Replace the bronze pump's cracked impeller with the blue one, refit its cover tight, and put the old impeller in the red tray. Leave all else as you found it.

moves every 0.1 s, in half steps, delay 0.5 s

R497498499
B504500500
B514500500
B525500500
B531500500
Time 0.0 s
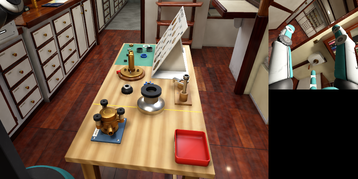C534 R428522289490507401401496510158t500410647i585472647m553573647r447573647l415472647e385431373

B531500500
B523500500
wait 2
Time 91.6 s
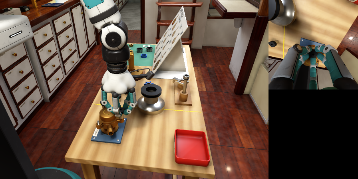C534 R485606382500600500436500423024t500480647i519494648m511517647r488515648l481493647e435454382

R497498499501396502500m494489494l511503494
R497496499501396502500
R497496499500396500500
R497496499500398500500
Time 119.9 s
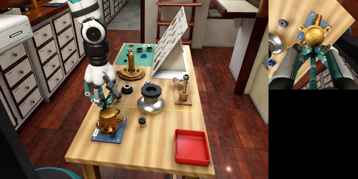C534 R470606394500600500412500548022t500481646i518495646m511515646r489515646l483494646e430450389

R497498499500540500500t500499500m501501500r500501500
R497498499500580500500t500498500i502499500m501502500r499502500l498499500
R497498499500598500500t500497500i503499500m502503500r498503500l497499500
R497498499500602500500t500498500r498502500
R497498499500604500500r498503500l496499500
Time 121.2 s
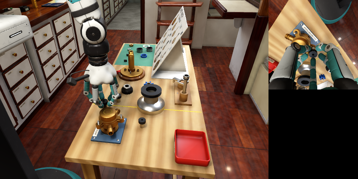C534 R469606394500600500544500590034t500475647i524493647m515520646r485520647l476492647e430449390

R497498499502602499500
R497498499502602499500
R497498499500604500500
R499498498500604500500
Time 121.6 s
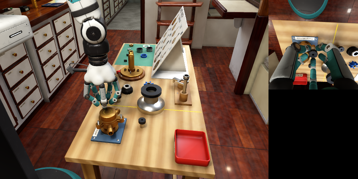C534 R469606394500600500591500541034t500475647i524492647m514520646r485520647l476492647e430449390

R497498499500604500500
R497498497500604500500
R497498499500604500500
R497498499500604500500
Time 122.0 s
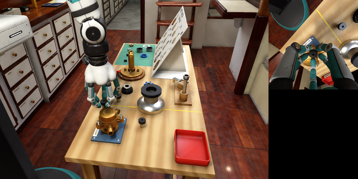C534 R469606394500600500593500464034t500475647i524492647m514520646r485520647l476492647e430449389

R497500499500602500500
R497500499500602500500
R497498499499604498500
R497496499499604498500
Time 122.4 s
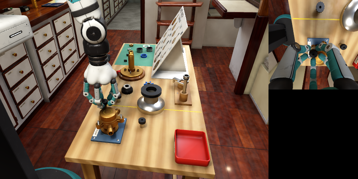C534 R469606394500600500539500408034t500475647i524492647m514520646r485520647l476492647e430449390

R497498499500576500500
R497498499500534500500
hold
R497498499
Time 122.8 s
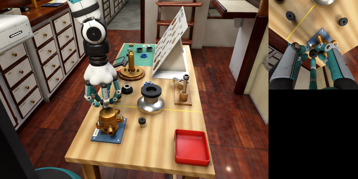C534 R469606394500600500462500408034t500475647i524492647m514520646r485520647l476492647e430450390

Rt500501500i499500500
Rt500504500i496501500m498497500r502497500l504501500
R497500499502498499500t500505500i494502500m497496500r503496500l505502500
R497500499502496499500t500505500r503496500
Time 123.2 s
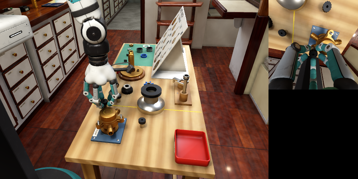C534 R469606394500600500425500433034t500475647i524492647m514520646r485520647l476492647e430449390

R497498499500494500500t500505500i494502499m497496500r503496500l505502500
R497498499500468500500t500505500i499500499m497496500r503496500l505502500
R497498499500428500500t500500499m500499500r502498500l503501500
R497498497500402500500t500504498i493502497m497495497r503496497l505502497
R497500499500396500500t500508495i488504494m495491494r506492494l509503494
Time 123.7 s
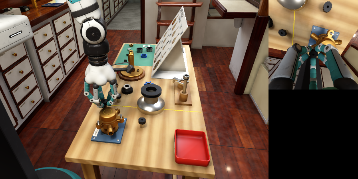C534 R470606394500600500426500432026t500480647i520494647m512517647r487517647l480493647e430450389

R497500499500396500500t500511495i485505493m493489493r508490493l512504493
R497498499500396500500i486504493
R497496499500396500500t500509496
R497496499500396500500m494489494
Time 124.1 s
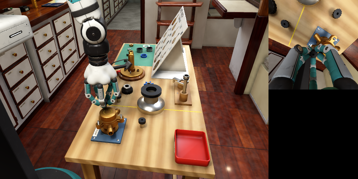C534 R469606394500600500456500410024t500480647i520494647m512517648r488516648l481494648e430450389

R497498499502396499500l511505494
R497498499502398499500
R497496499500398500500
R497498499499396498500
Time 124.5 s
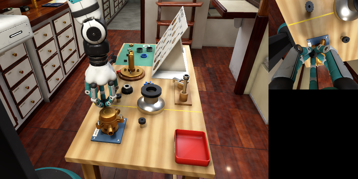C534 R469606394500600500534500406022t500482647i518494647m510516646r489515646l482494646e430450390

R497498499499396498500
R497496499500396500500
R497498499500396500500i488504494m495488494
R497498499500396500500
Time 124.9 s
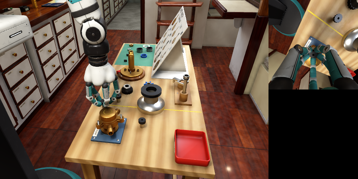C534 R469606394500600500591500458022t500482647i518494647m510516646r489515646l482494646e430450389

R497496499500396500500
R497498499500396500500
R497498499500396500500
R497496499499396498500
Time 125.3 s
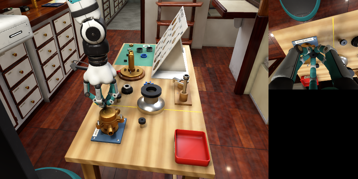C534 R469606394500600500594500535022t500482647i517494647m510516646r489515646l482494646e430450389

R497496499499396498500
R497498499500396500500
R497498499500396500500
R497496499500396500500
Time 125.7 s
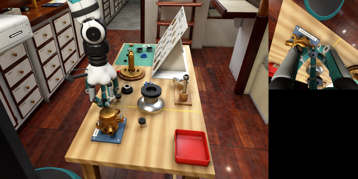C534 R469606394500600500540500592022t500482647i518494647m511516646r489515646l482494646e430450389

R496496499500396500500
R496498499500416500500
R497498499500458500500
hold
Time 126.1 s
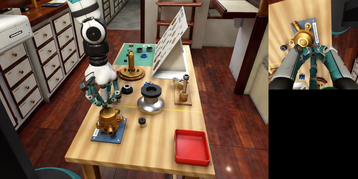C534 R470606394500600500463500593022t500482647i518494647m511516646r489515646l482494646e430450389

Rt500508496i490504495m496490494r507492495l510503495
Rt500506497i492503496m497491496r506494496l508502496
Rt500504498i495502498m498495498r503496498l505501498
Rt500501500i499500500m500499500r500499500l500501500
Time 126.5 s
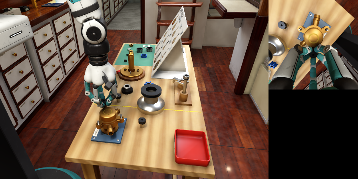C534 R470606394500600500412500548022t500482647i518494647m511516646r489515646l482494646e430450390

R496498499502504499500t500499500i500500499m500501500r499500500l499500500
R496498499502506499500i500500499r500501500
R497498499500524500500t500499499i501500499m500501499r500501499l499500499
R497498499500564500500i501500500m501501500r499501500
R497498499500594500500t500496500i504499500m503503500r497504500l496499500
R497498499500602500500t500494500i505499500m503504500r496504500l495498500
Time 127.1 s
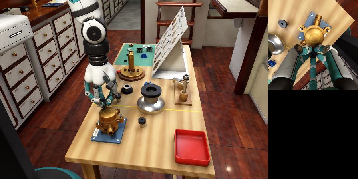C534 R470606394500600500413500549023t500481647i519494648m512516647r488516647l481494647e430450390

R497500499500602500500i504499500m502503500r498503500
R497500499500604500500t500498500l499499500
R499498498500604500500
R499498498500604500500t500501500
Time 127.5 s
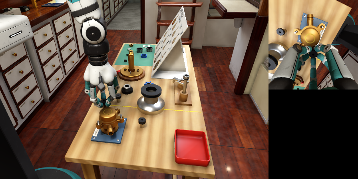C534 R469606394500600500434500575026t500479647i520493647m512517647r488517647l480494646e430449389

R497498499500604500500
R497498499500604500500
R497498499500604500500
R497498499500604500500
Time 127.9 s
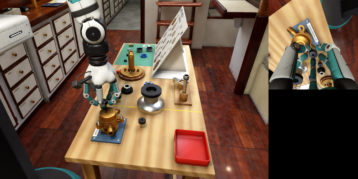C534 R469606394500600500507500600035t500474647i524492647m514521647r485520647l476492646e430450390

R497498499500602500500
R497498499502602499500
R497498499502604499500
R497498499500604500500
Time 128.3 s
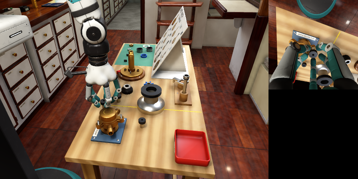C534 R470606394500600500576500564035t500475647i524492647m514521647r485520647l476492646e430450390

R497498499500604500500
R497498499500604500500
R497498497500604500500
R497498499500602500500
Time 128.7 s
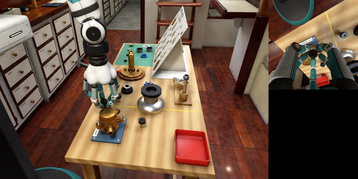C534 R469606394500600500600500491035t500475647i524492647m514521647r485520647l476492646e430450389

R497498499500602500500
R497498499500604500500
R497498499500604500500
R497498499500604500500
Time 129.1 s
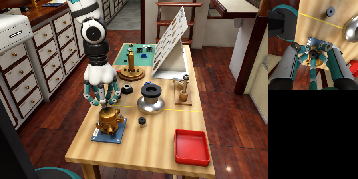C534 R469606394500600500563500422035t500475647i524492647m514521647r485520647l476492646e430450389

R497498499500604500500
R497498499499590498500
R497498499499550498500
R497498499500516500500
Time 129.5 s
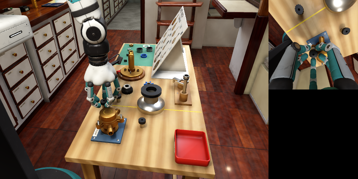C534 R469606394500600500489500401035t500475647i524492647m514521647r485520647l476492646e430449389

hold
hold
R497500499500498500500t500503500i497501500m499498500r501498500l502501500
R497500499500496500500t500506500i495502500m497496500r503496500l504502500
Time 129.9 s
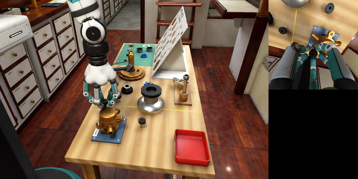C534 R469606394500600500427500431035t500475647i524492647m514521647r485520647l476492646e430449390

R497498499500494500500i495502500r503496500l504502500
R497498499500488500500t500506500i494502500m497496500r503496500l505502500
R497498499500454500500t500501500i494502500m497495500r503496500l505501500
R497498499502416499500t500500499i498500499m497495500r503495500l505501500
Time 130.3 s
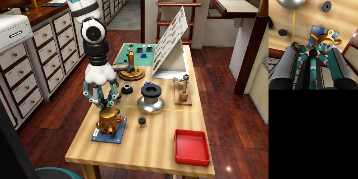C534 R469606394500600500426500433034t500475647i524492647m514520647r485520647l477492646e430450390

R497498499502398499500t500504498i496501497m499497498r502497498l502501498
R497500499499396498500t500508497i491502495m496494496r505494496l506503496
R497500499499396498500t500511495i486503493m494490493r508492493l510505493
R497498499500396500500t500511495i485503493m493489493r509490493l511505494
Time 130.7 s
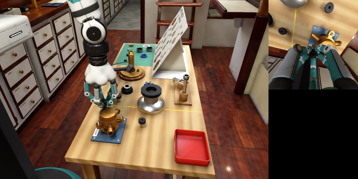C534 R469606394500600500433500426025t500480648i519494648m512517647r488517647l481494647e430450390

R497498499500398500500t500510495
R497498499500398500500
R497498499500396500500i486502493
R497498499500396500500
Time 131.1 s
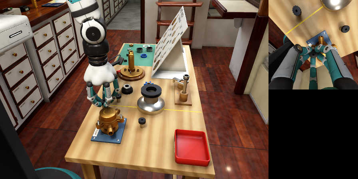C534 R469606394500600500502500400022t500481647i519495647m511516647r488515647l482494646e430450390

R497498499500396500500
R497498499500396500500
R497498499500396500500
R497498499500398500500
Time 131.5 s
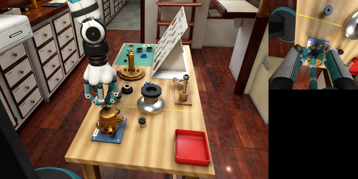C534 R469606394500600500573500431022t500482647i518495647m511516647r488515647l483494646e430450390

R497496499500398500500
R497496499500396500500
R497498499500396500500
R497498499500396500500
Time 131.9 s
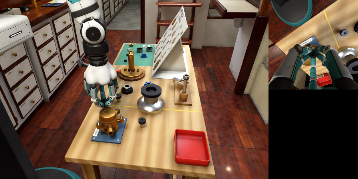C534 R469606394500600500600500504022t500482647i518495647m511516647r488515647l483494646e430450389

R497496499499396498500t500509496i486501493r510491493l510505494
R497496499499396498500
R497498499500396500500
R497498499500398500500
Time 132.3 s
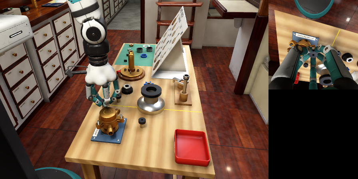C534 R470606394500600500568500574022t500482647i518495647m511516647r488515647l482494646e430450389

R497498499500398500500
R497498499500396500500
R497498499500396500500m492490493r507490493l510503495
R497496499500396500500
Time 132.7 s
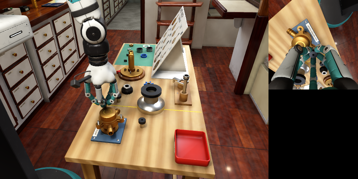C534 R470606394500600500494500600022t500481647i518494647m511515647r489515647l483495646e430449390

R497496499500398500500
R497496499502428499500
R496494499502470499500
R496492499
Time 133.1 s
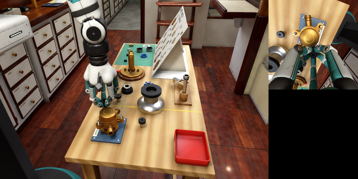C534 R470606394500600500419500559021t500481647i518494647m512515647r490515646l483495646e430450390

R497492499
hold
hold
R497492499
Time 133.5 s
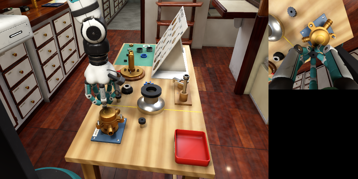C534 R470606394500600500401500510021t500481647i518494647m511515646r489515646l483494646e430449389

R497486499
R497480499
R499476498500504500500
R511474494500522500500
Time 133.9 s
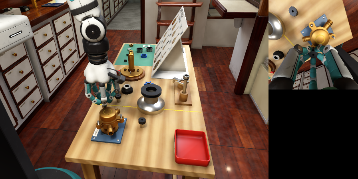C534 R470605394500600500400500510021t500481647i518494647m511515646r489515646l483494646e429449389

R527476492500546500500
R546486487500574500500m491491493r508491494l510503495
R564496484500594500500
R577510480500602500500
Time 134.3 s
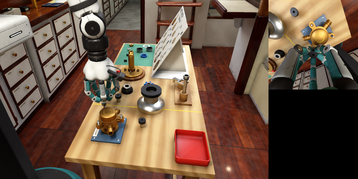C534 R469602394500600500401500510021t500481647i518494647m511515646r489515646l483494646e427447389

R584522480500604500500
R586532479500606500500
R586536479500606500500
R586538479499604498500
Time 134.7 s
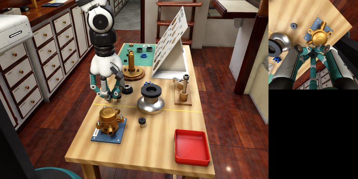C534 R478598392500600500414500551021t500481647i518494647m511515646r489515646l483494646e427446388

R584538480499604498500
R576536480499604498500t501510495i486503493m493490494r507491495
R564534484499602498500
R543534489499584498500
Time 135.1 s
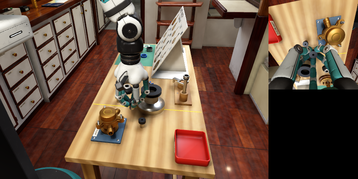C534 R497604388499600500477499597021t500481647i518494647m511515646r489515646l483494646e437456386

R523534493499558498500
R510528497499530498500
R501522497
R499516498502502499500
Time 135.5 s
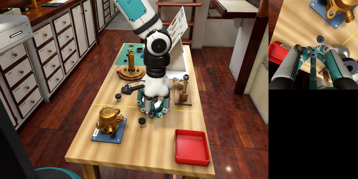C534 R515613384500600500554500584021t500481647i518494647m511515646r489515646l483494646e447471384

R497512499502500499500
R497506499
R497502499
R497500499
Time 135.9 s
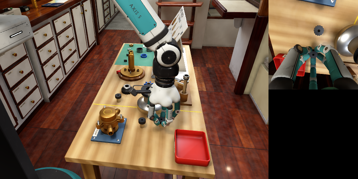C534 R520620383500600500581500559021t500481647i518494647m511515646r489515646l483494646e452481383

hold
hold
Rt500505497i492501496m496495497r504496497l505502497
Rt500499500i499500500m500499500r500499500l501500500
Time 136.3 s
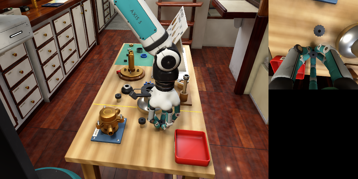C534 R520623383500600500581500559021t500481647i518494647m511515646r489515646l483494646e453483383

Ri501500500m500501500r500501500l499500500
Rm500501500r500501500
Rt500499500i501500500m500501500r500501500l499500500
Ri501499500m501501500r499501500l499499500
Rt500494499i505498499m503504499r497504499l495498499
Rt500492499i507497499m505507499r495507499l492497500
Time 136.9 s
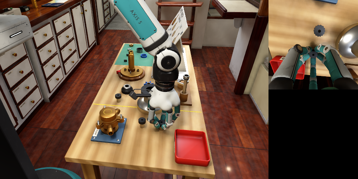C534 R520623383500600500581500559023t500481647i519494647m511516646r488515646l482494646e453483383

Rm505506500r496506500
R497498499m503503501
hold
hold
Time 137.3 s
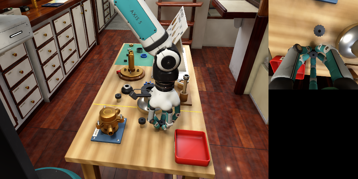C534 R520623383500600500581500559026t500479647i520494647m512517647r488517647l481494646e453483383

hold
hold
R497488499t500496500i504499500m502503500r498503500l496499500
R496476499t500493500i507498500m504506500r496506500l493498500
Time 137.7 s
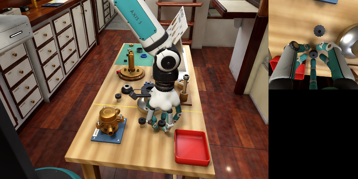C534 R520623383500600500581500559041t500471646i527491646m517523647r483523646l473491646e453483383

R491464499t500490500i510497500m506509500r494508500l490497500
R480458498500498500500t500491500i509497500m505508500r494508500l491497500
R458456499500488500500m504505500
R435454500500474500500
R418450501500460500500
R406450500500448500500
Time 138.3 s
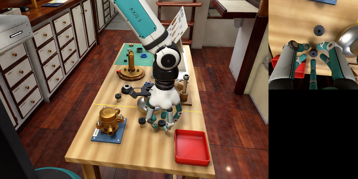C534 R520621383500600500581500559047t500468646i530490646m518525647r482525646l470490646e452482383

R398460501500442500500
R395472500501442502500
R399482500499442503500
R410490499498444501500
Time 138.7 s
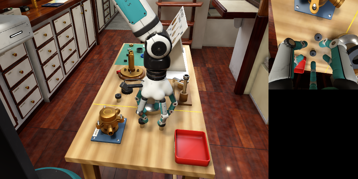C534 R509610383500600500572500570066t500459646i539488646m524533647r476533646l461487646e444465383

R430504499500454500500
R451516499501468502500
R475524500501482502500
R489526499
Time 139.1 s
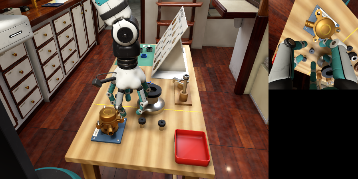C534 R490603383501600500541499591066t500459646i539488647m524533647r476533646l461487646e435454383

R497524499
R497518499
R497512499
R497508499
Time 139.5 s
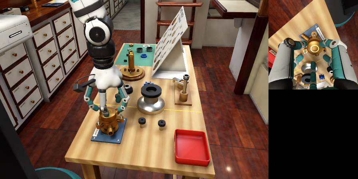C534 R475604383501600500507500600066t500459646i539488647m524533647r476533646l461487646e430449383

hold
hold
hold
Rt500503500i497501500m497497500r502497500l503501500
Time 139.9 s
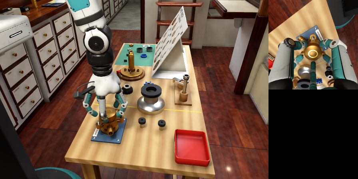C534 R474609384500600500504500600066t500459646i539488647m524533647r476533646l461487646e434453383

Rt500504500i495501500m496496500r503496500l504502500
Rt500504500m496496500
Rt500504500i495501500m497495500r503496500l504502500
Rt500504500i495502500m497495500r503496500l504501500
Rt500504500m497495499r503496500l504501500
Rt500501500i499500500m499498499r501499500l501500500
